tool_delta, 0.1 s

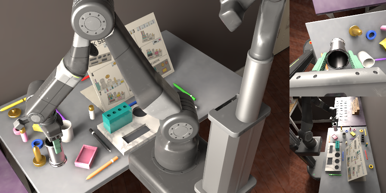R -329 974 844, 0 100 1, -58 0 81, 59. Base. Camera 1926, -1 67 74, 100 2 0

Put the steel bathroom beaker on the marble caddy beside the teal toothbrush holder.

R455507467500500499490 B500500500
